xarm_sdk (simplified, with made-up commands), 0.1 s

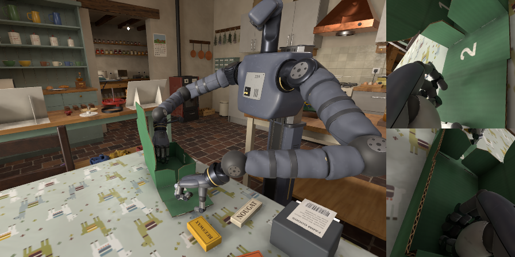R 515 -89 18, 2 0 -100, 20 98 1, 7, tips 17 36 124, 21 58 125, 4 58 126, -12 57 121, -28 60 109. L 528 239 10, 32 1 -95, -54 82 -17, 34, tips 14 -13 110, 15 -80 110, 6 -44 74, -10 -40 66, -21 -39 60. Base. Camera 699 727 433, -35 -88 -30, -93 38 -1
right.set_servo_cartesian([514.6, -89.4, 17.6, 179.7, 0.9, 168.5])
right.set_gripper_position(62)
right.move_thumb(16.8, 36.2, 124.2)
right.move_index(21.5, 58.0, 125.5)
right.move_middle(4.2, 58.5, 125.8)
right.move_ring(-12.0, 57.5, 121.4)
right.move_little(-27.7, 59.6, 109.1)
left.set_servo_cartesian([527.6, 238.7, 9.8, -169.7, 15.6, -144.0])
left.set_gripper_position(305)
left.move_thumb(14.0, -12.6, 110.1)
left.move_index(15.4, -80.5, 110.3)
left.move_middle(5.9, -43.7, 73.9)
left.move_ring(-9.8, -40.3, 65.9)
left.move_little(-21.2, -39.2, 59.6)
base.move(0.0, 0.0, 0.0)

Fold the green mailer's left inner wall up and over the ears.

right.set_servo_cartesian([510.3, -98.4, -6.3, 180.2, -0.1, 168.6])
right.set_gripper_position(294)
right.move_thumb(16.8, 17.5, 127.2)
right.move_index(22.3, 72.5, 128.5)
right.move_middle(4.1, 59.4, 126.7)
right.move_ring(-12.0, 57.4, 121.4)
right.move_little(-27.8, 60.0, 109.0)
left.set_servo_cartesian([530.0, 242.9, 6.3, -169.8, 15.5, -143.9])
left.set_gripper_position(295)
left.move_thumb(15.0, -13.9, 109.7)
left.move_middle(5.9, -43.8, 74.4)
left.move_ring(-9.8, -40.4, 66.2)
left.move_little(-20.9, -39.2, 59.9)
